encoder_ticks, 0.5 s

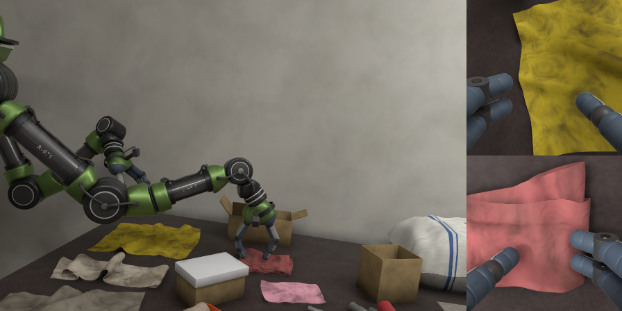R joints 19 41 70 -13 -73 -161, 711 -458 29, -1 1 -100, -78 62 1, 43, tips 0 -30 145, 12 30 146, -12 30 146. L joints -28 17 121 44 -110 81, 504 -94 121, 51 -35 -79, -72 -67 -17, 54, tips 0 36 146, 12 -35 147, -12 -35 147. Torso joints 346. Camera 80 -1264 444, 55 83 -14, 84 -54 8
2262,2512,2846,1904,1212,221,43,0,-30,145,12,30,146,-12,30,146,1732,2244,3420,2549,791,2965,54,0,36,146,12,-35,147,-12,-35,147,346

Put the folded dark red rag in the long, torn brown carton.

2262,2507,2830,1904,1233,226,41,0,-29,146,12,29,147,-12,28,147,1732,2245,3418,2549,791,2965,55,0,36,146,12,-36,147,-12,-36,147,346
